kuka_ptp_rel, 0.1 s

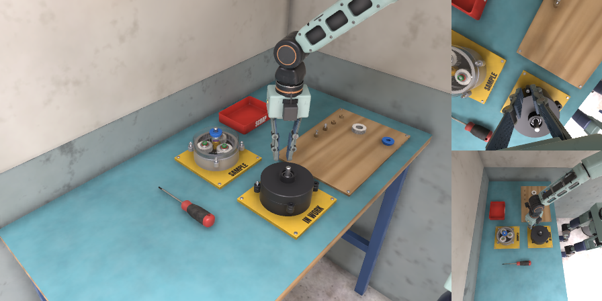R joints 8 39 16 96 -13 47 59, 553 31 957, 0 0 -100, -71 -71 0, 22. Torso joints 418. Base. Camera 83 720 1583, 56 -57 -60, -72 -70 -1

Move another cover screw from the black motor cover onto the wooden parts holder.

PTP_REL {A1 -0.06, A2 0.46, A3 -0.15, A4 0.04, A5 -0.09, A6 -0.49, A7 0.01}
